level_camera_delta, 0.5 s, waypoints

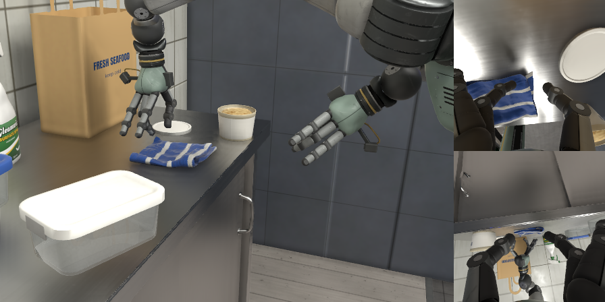R 169 351 1019, -76 63 15, -26 -9 -96, 50, tips 0 -34 145, 23 103 129, 0 33 147, -23 103 129. L -153 376 1185, 10 99 -2, 51 -3 86, 45, tips 0 32 145, 23 -102 129, 0 -30 146, -23 -102 129. Camera 423, 1 35 94, 100 -3 0

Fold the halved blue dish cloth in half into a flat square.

R500500500500500500501t500500500i500500500m500500500r500499500 L501489500500500500501t500500500i500499500m500500500r500499500
